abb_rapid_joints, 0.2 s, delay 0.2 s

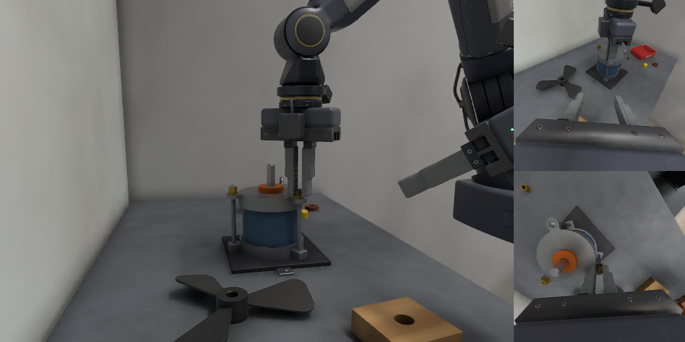R joints -33 44 -48 96 14 51 129, 493 -219 121, 0 0 -100, -62 79 0, 12. L joints 21 43 41 123 -42 -7 -23, 443 -35 157, 35 -77 -53, -91 -41 0, 56. Torso joints 487. Base. Camera 790 266 235, -42 -90 -15, -91 42 -1
T_ROB_R: MoveAbsJ [-33.5,43.5,-47.6,95.5,13.9,50.7,128.6], vmax, fine, tool0;
T_ROB_R: g_MoveTo 11.9;
T_ROB_L: MoveAbsJ [21.5,43.2,40.6,123.2,-42.0,-7.0,-23.0], vmax, fine, tool0;
T_ROB_L: g_MoveTo 55.8;
Set_torso [486.7];
Set_base [0.0,0.0,0.0];

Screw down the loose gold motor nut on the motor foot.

T_ROB_R: MoveAbsJ [-33.6,43.4,-47.6,95.5,13.8,50.9,128.5], vmax, fine, tool0;
T_ROB_R: g_MoveTo 23.9;
Set_base [0.2,0.0,0.0];
